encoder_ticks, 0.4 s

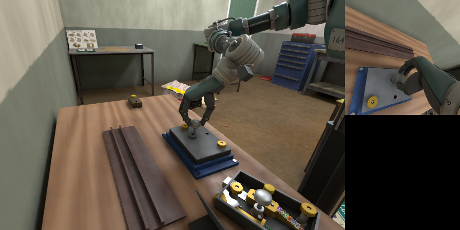R joints 68 29 -90 112 31 -93 98, 505 -12 101, 0 0 -100, 97 -25 0, 22, tips 15 28 124, 24 65 125, 5 65 125, -10 42 56, -22 42 51. Torso joints 814. Base. Camera 667 450 361, -17 -88 -45, -98 17 4
2819,2380,1027,3326,2406,988,3160,22,15,28,124,24,65,125,5,65,125,-10,42,56,-22,42,51,814,0,0,2048

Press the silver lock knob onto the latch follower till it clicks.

2816,2388,1024,3321,2396,1009,3149,7,19,58,112,22,51,120,5,52,119,-11,42,56,-21,41,51,814,0,0,2048
